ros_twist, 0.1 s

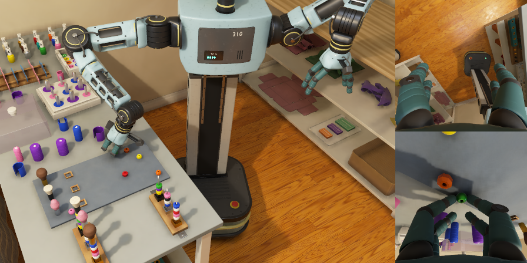R 280 -422 31, -18 -39 -90, 91 -41 0, 17, tips 18 -16 131, 19 17 131, -19 15 131, -19 -16 131. L 385 277 361, 0 0 -100, 0 -100 0, 112, tips 19 66 131, 19 -66 131, -19 -66 131, -19 66 131. Base. Camera 1334 -246 1076, -73 10 -68, 10 99 4

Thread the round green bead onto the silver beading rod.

right_twist: {linear: {x: 0.000, y: 0.000, z: 0.000}, angular: {x: 0.00, y: 0.00, z: 0.00}}
right_gripper: {position: 0.001}
right_thumb: {thumb_x: 0.008, thumb_y: 0.033, thumb_z: -0.009}
right_index: {index_x: 0.000, index_y: -0.055, index_z: -0.019}
right_middle: {middle_x: 0.000, middle_y: -0.051, middle_z: -0.010}
right_ring: {ring_x: 0.000, ring_y: 0.053, ring_z: -0.010}
left_twist: {linear: {x: 0.000, y: 0.000, z: 0.000}, angular: {x: 0.00, y: 0.00, z: 0.00}}
left_gripper: {position: 0.112}
left_thumb: {thumb_x: 0.000, thumb_y: 0.000, thumb_z: 0.000}
left_index: {index_x: 0.000, index_y: 0.000, index_z: 0.000}
left_middle: {middle_x: 0.000, middle_y: 0.000, middle_z: 0.000}
left_ring: {ring_x: 0.000, ring_y: 0.000, ring_z: 0.000}
cmd_vel: {linear: {x: 0.000, y: 0.000}, angular: {z: 0.00}}
